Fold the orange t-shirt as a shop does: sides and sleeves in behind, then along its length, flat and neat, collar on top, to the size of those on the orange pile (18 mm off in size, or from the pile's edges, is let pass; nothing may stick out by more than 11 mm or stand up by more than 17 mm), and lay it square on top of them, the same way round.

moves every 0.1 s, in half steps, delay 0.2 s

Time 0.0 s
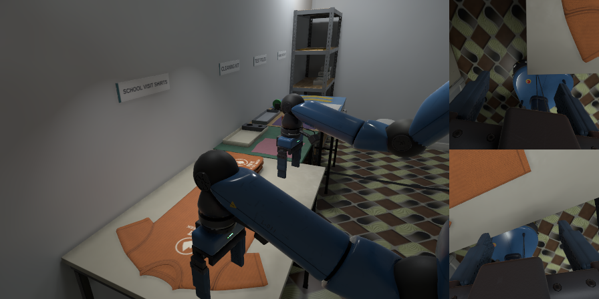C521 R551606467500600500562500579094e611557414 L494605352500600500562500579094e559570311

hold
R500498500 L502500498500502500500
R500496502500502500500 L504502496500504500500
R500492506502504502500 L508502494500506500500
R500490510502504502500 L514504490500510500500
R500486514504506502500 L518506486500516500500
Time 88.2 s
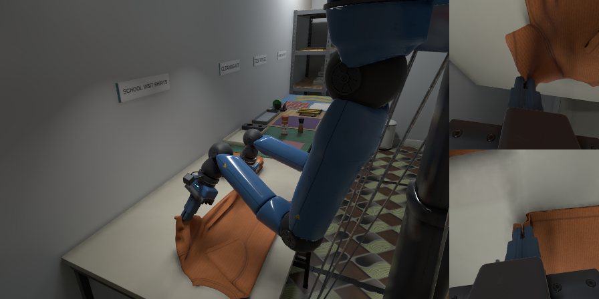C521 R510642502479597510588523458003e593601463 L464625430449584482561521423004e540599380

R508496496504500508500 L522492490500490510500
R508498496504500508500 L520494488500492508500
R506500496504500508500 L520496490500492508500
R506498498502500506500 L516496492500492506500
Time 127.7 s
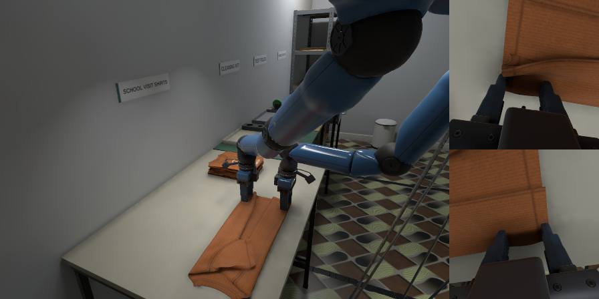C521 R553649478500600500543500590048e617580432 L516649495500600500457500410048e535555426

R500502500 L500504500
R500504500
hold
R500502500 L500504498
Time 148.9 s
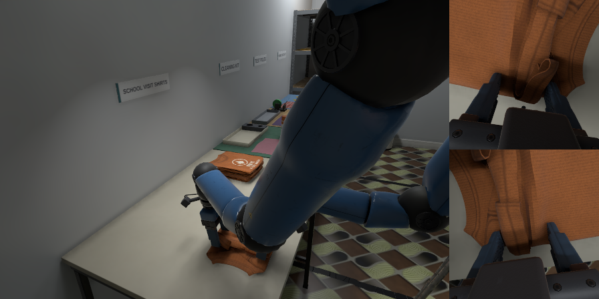C521 R524645416489599510539495592064e603584377 L491645430515599504461509408064e514576355

R496500490 L496500492
R494500488 L494500488
R494500486 L494500484
R494500484 L494500482
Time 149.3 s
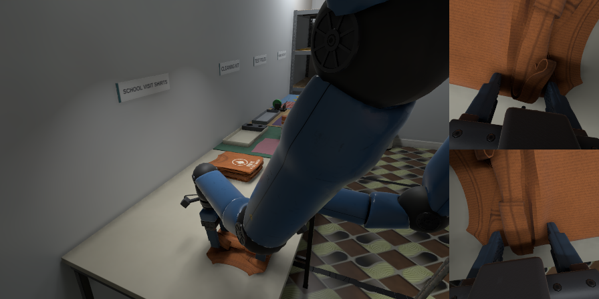C521 R523645414490599510539494592064e603584376 L490645429514599504461509408064e515576354

R492500482 L492500482
R492500480 L490500480
R490500478 L490500478
R490500476 L490500478
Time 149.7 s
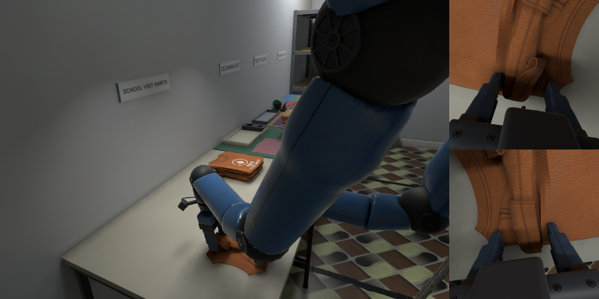C521 R522645411490599511539494592064e602584375 L489645425514599504461509408064e515578351

R490498476 L490500476
R490498476 L490500474
R490500474 L490500476
R490500474 L490500476
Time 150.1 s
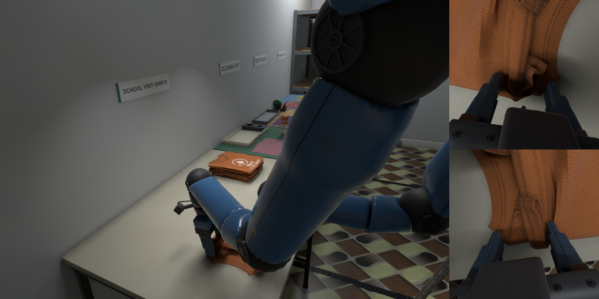C521 R520645406490599511539494592064e602584374 L487645420514599504461509408064e515580347

R488498476 L490500474
R488498476 L490498476
R490500476 L490498476
R492500476 L490498476
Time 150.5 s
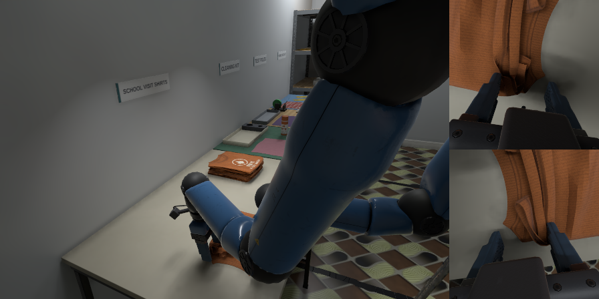C521 R517645400490599511539494592064e601584373 L484645415514599504461509408064e516581343

R492498478 L490498478
R492498480 L492498480
R492496482 L492498480
R492494484 L492494484
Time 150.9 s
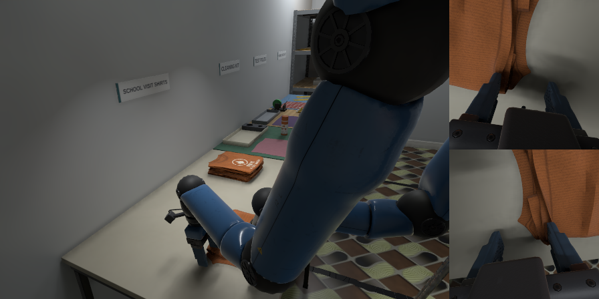C521 R515645395490599511539494592064e599584372 L482645410514599504461509408064e516583340

R494490484 L494490486
R496486486 L496488488
R496486490 L496488488
R496490494 L498488492
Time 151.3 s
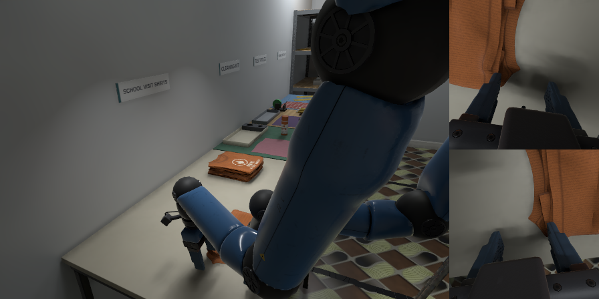C521 R514644392490599511539494592064e598583371 L481643406514599504461509408064e517583337

R498492496 L498492496
hold
hold
hold
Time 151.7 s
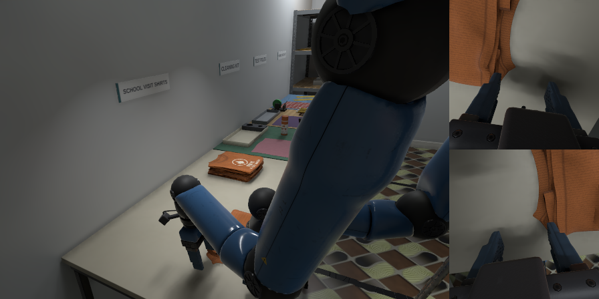C521 R513641390490599511539494592064e598583371 L480641404514599504461509408064e517584336

R500500500498500500530 L500498500500500500530
R500498502 L500496500
R500494504500498500500 L500494498
R502492506500496500500 L498492498500498500500
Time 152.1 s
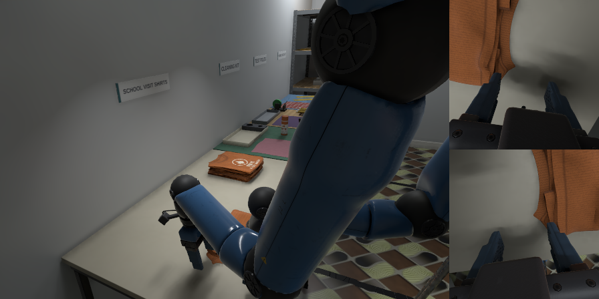C521 R513641390490599510539495592065e598583371 L480641404514599504461509408064e517584336

R502490508500494500500 L498490496500496498500
R502490510500492500500 L496488496500494498500
R502488510500488500500 L496486496500492500500
R502488512500486498500 L496484494500490500500
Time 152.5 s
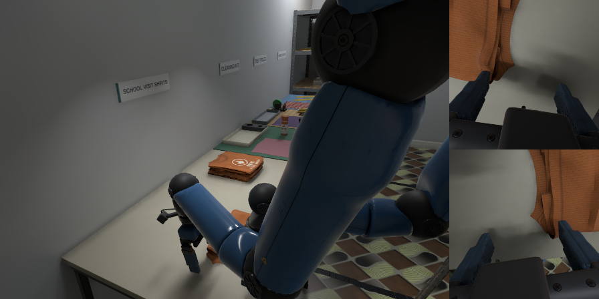C521 R513639392489599509535495593094e598583371 L479639403515599504464509407094e517584336

R504486514500484498500 L496482494500486498500
R502486516500482498500 L496482494500486496500
R502486518500480498500 L496482492500484498500
R502486520502476498500 L496482492500482498500
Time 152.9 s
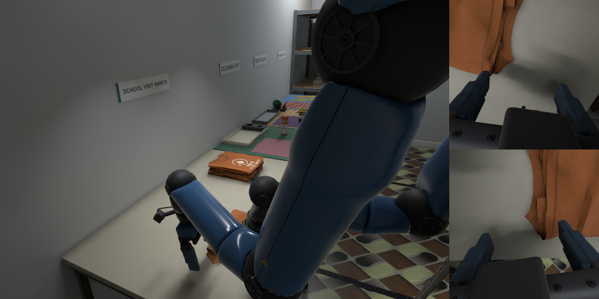C521 R514637394489599508525495597094e598583372 L478636402515599505472510405094e517584335

R504486520502476498500 L496480492500482496500
R502486522500474496500 L496480490500482496500
R502488524500472496500 L496480490500480498500
R502490526500472496500 L498482490500478498500
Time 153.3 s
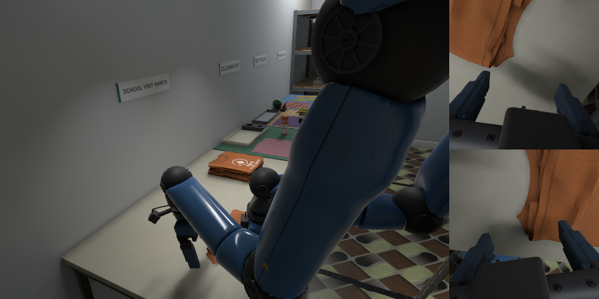C521 R514633399490599506505494600094e597582374 L477631400517598508487510401094e517584334

R502492526500472498500 L498482490500478496500
R502492528500470498500 L496482490500478496500
R502494528500468496500 L496482490500478496500
R500494530500468496500 L498482488500476496500
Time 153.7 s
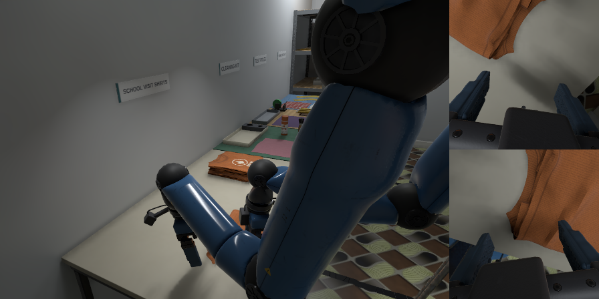C521 R515632405491599504485494599094e595582376 L477627398518598511502511401094e517585332

R500496530500470496500 L498484488500476496500
R500498530502470498500 L498486488500476498500
R500502530502468498500 L500486488500476498500
R500502532500468496500 L500486488500476496500
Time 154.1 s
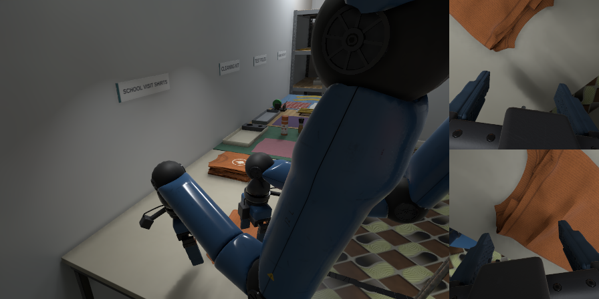C521 R514631411493600502462495592094e593580379 L476624396518597514520511403094e518585330

R498502532500470496500 L500488488500478496500
R498504532500470498500 L500492488500478496500
R498506532500470498500 L500492488500478496500
R500508530500472496500 L502492488500478498500
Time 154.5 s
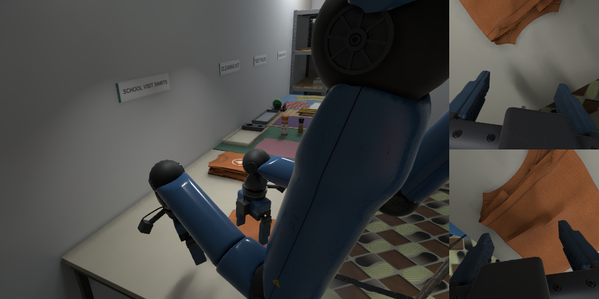C521 R514632418495600501441496581094e590578383 L476621393517597518537510408094e519586328

R500508530502472496500 L502492488500480498500
R498508530502474498500 L502494488500480496500
R498508528500476498500 L502494490500482496500
R498510526500476498500 L502496490500484498500
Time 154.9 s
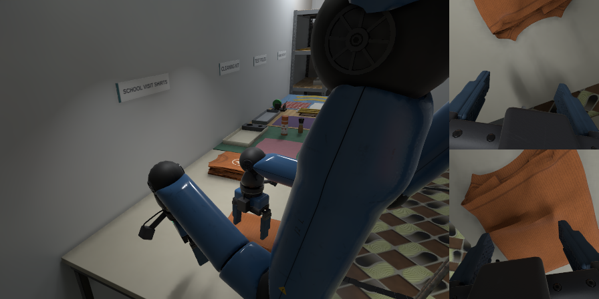C521 R514634425497600500424498565094e587576387 L476620391517596520552509415094e521586325

R498510524500478498500 L502498490500484498500
R498510524500480498500 L502498490500484498500
R498508520500484498500 L502498492500486498500
R498506518502486500500 L502498494500490498500
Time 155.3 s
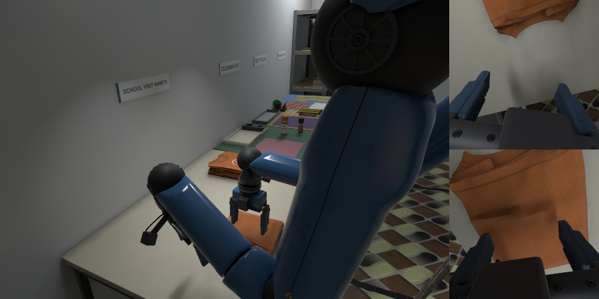C521 R513636431499600499414499551094e584573391 L477619388516596523563508423094e523587323

R500506514502488500500 L502498494500492498500
R500506510500490498500 L502498494500492500500
R498504508500494500500
R500502506500496500500 L500500498500498500500
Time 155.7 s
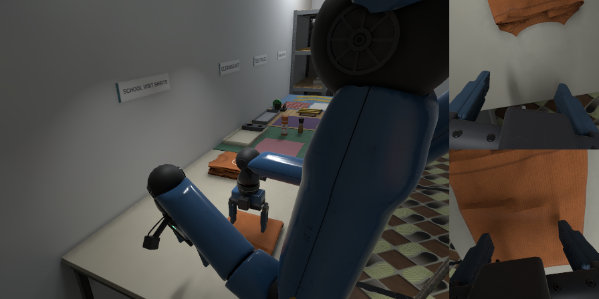C521 R513638435500600500409500541094e581570394 L477618387515596524569507428094e524587321

R500500502
hold
hold
hold
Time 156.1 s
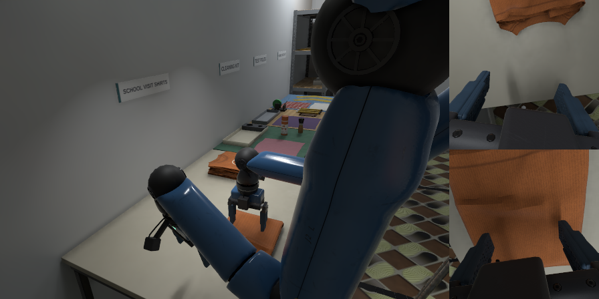C521 R513638435500600500408500540094e581570394 L477619387515596524570507429094e524587321

R500502500
R502506500
R502508500
R502512500
R500516500
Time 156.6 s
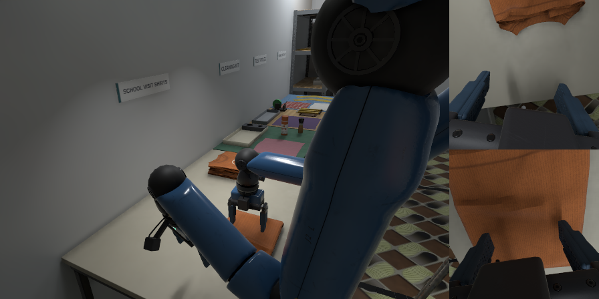C521 R513639435500600500408500540094e581570394 L477619387515596524570507429094e524587321

R500518500
R500516498
R500516498
R500516500
